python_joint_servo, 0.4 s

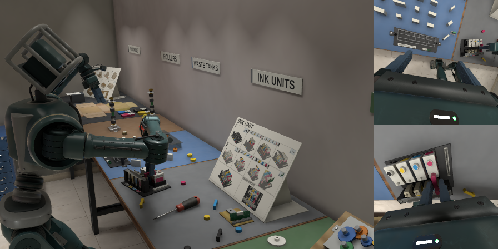R joints 80 16 -85 94 -95 95 64, 414 -9 74, -10 -2 -100, 24 -97 -1, 17. L joints -1 85 47 121 109 -111 35, 316 387 319, 33 -16 -93, -2 -99 16, 110. Torso joints 369. Base. Camera -49 -1510 703, 38 89 -27, 92 -40 -4
right.servo_j([1.389, 0.274, -1.478, 1.638, -1.651, 1.664, 1.119])
right.gripper.move(0.017)
left.servo_j([-0.015, 1.480, 0.823, 2.112, 1.895, -1.932, 0.617])
left.gripper.move(0.110)
torso.move(0.369)
base.move(0.000, 0.000, 0.000)

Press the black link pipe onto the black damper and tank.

right.servo_j([1.420, 0.395, -1.449, 1.710, -1.614, 1.701, 1.005])
left.servo_j([-0.015, 1.480, 0.822, 2.114, 1.895, -1.931, 0.618])
